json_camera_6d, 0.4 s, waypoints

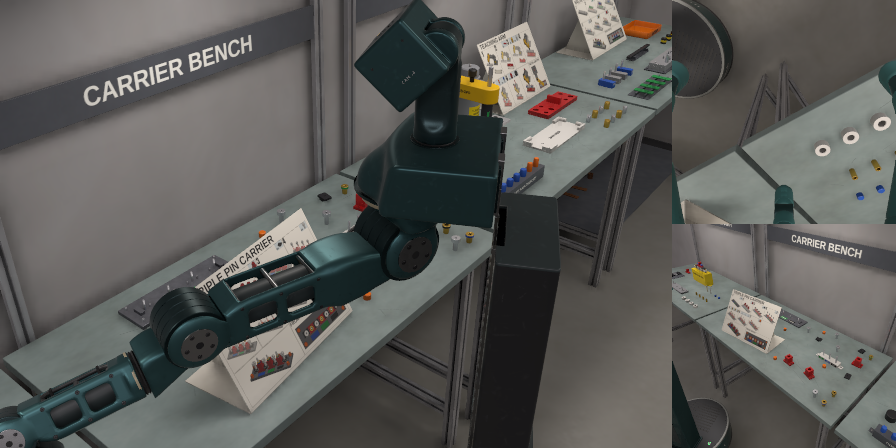R -352 481 1058, 1 86 52, -97 -11 20, 148, tips 0 -84 153, 73 42 153, -73 42 153. Base. Camera 1174, -1 -85 -52
{"arm": {"position": [-0.352, 0.481, 1.058], "rotation": [-0.225, 0.507, -0.832, -0.974, -0.105, 0.199], "gripper": 0.148, "thumb": [0.000, -0.084, 0.153], "index": [0.073, 0.042, 0.153], "middle": [-0.073, 0.042, 0.153]}, "base": [0.000, 0.000, 0.000]}

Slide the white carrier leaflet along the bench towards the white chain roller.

{"arm": {"position": [-0.351, 0.482, 1.057], "rotation": [-0.224, 0.508, -0.831, -0.974, -0.107, 0.197], "gripper": 0.148, "thumb": [0.000, -0.084, 0.153], "index": [0.073, 0.042, 0.153], "middle": [-0.073, 0.042, 0.153]}, "base": [0.003, 0.000, -0.019]}
